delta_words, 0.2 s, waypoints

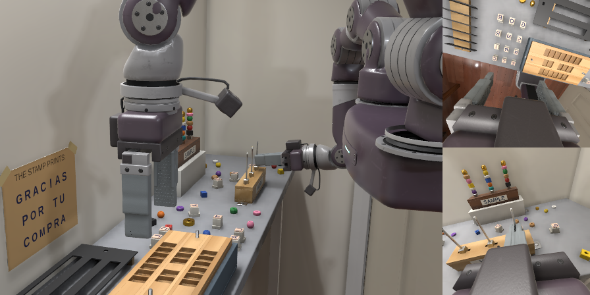R 113 353 1354, -93 16 34, 34 0 94, 2. L -77 218 585, 0 100 0, 18 0 98, 94. Base. Camera 424, 1 23 97, 100 -2 0

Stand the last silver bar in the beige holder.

R right 0 tipright 1 open 16 L right 0 B500500500
